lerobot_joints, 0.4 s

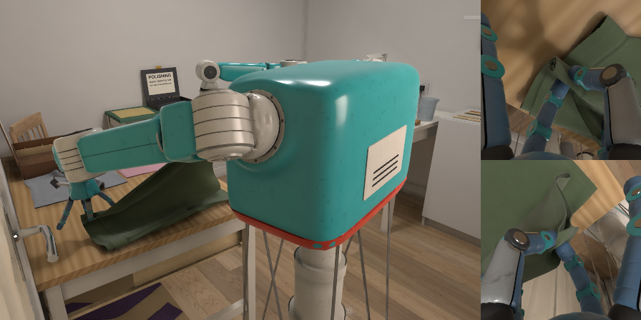R joints 81 38 -65 84 87 -95 -106, 509 -130 1035, 0 1 -100, -98 22 0, 0, tips 0 -11 122, 75 0 122, 0 2 121, -75 0 122. L joints 68 35 -70 47 -98 77 11, 597 282 867, 0 -2 -100, 97 -23 0, 2, tips 0 18 122, 81 0 120, 0 3 122, -79 0 120. Torso joints 504. Base. Camera -347 668 1383, 63 -69 -35, -75 -67 -2
{"right_j1.pos": 80.8, "right_j2.pos": 37.8, "right_j3.pos": -64.9, "right_j4.pos": 84.2, "right_j5.pos": 86.6, "right_j6.pos": -94.8, "right_j7.pos": -106.1, "right_grip.pos": 0, "right_thumb_x.pos": 0.0, "right_thumb_y.pos": -11.5, "right_thumb_z.pos": 121.8, "right_index_x.pos": 75.1, "right_index_y.pos": 0.0, "right_index_z.pos": 121.8, "right_middle_x.pos": 0.0, "right_middle_y.pos": 2.0, "right_middle_z.pos": 120.6, "right_ring_x.pos": -75.5, "right_ring_y.pos": 0.0, "right_ring_z.pos": 121.9, "left_j1.pos": 67.9, "left_j2.pos": 35.0, "left_j3.pos": -69.6, "left_j4.pos": 47.4, "left_j5.pos": -97.9, "left_j6.pos": 76.7, "left_j7.pos": 10.9, "left_grip.pos": 2, "left_thumb_x.pos": 0.0, "left_thumb_y.pos": 17.9, "left_thumb_z.pos": 121.9, "left_index_x.pos": 81.4, "left_index_y.pos": 0.0, "left_index_z.pos": 119.8, "left_middle_x.pos": 0.0, "left_middle_y.pos": 2.6, "left_middle_z.pos": 122.2, "left_ring_x.pos": -79.3, "left_ring_y.pos": 0.0, "left_ring_z.pos": 120.4, "t1.pos": 504.3, "forward.pos": 0.0, "left.pos": 0.0, "turn_left.pos": 0.0}

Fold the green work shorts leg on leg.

{"right_j1.pos": 80.8, "right_j2.pos": 38.1, "right_j3.pos": -64.9, "right_j4.pos": 84.5, "right_j5.pos": 86.5, "right_j6.pos": -95.1, "right_j7.pos": -105.9, "right_grip.pos": 0, "right_thumb_x.pos": 0.0, "right_thumb_y.pos": 10.7, "right_thumb_z.pos": 106.2, "right_index_x.pos": 75.5, "right_index_y.pos": 0.0, "right_index_z.pos": 121.7, "right_middle_x.pos": 0.0, "right_middle_y.pos": -26.6, "right_middle_z.pos": 94.0, "right_ring_x.pos": -75.7, "right_ring_y.pos": 0.0, "right_ring_z.pos": 121.9, "left_j1.pos": 67.8, "left_j2.pos": 35.3, "left_j3.pos": -70.0, "left_j4.pos": 47.6, "left_j5.pos": -98.5, "left_j6.pos": 76.6, "left_j7.pos": 11.0, "left_grip.pos": 0, "left_thumb_x.pos": 0.0, "left_thumb_y.pos": -5.0, "left_thumb_z.pos": 107.6, "left_index_x.pos": 84.3, "left_index_y.pos": 0.0, "left_index_z.pos": 117.2, "left_middle_x.pos": 0.0, "left_middle_y.pos": 32.3, "left_middle_z.pos": 92.6, "left_ring_x.pos": -77.0, "left_ring_y.pos": 0.0, "left_ring_z.pos": 121.6, "t1.pos": 504.3, "forward.pos": 23.6, "left.pos": 0.1, "turn_left.pos": -0.1}
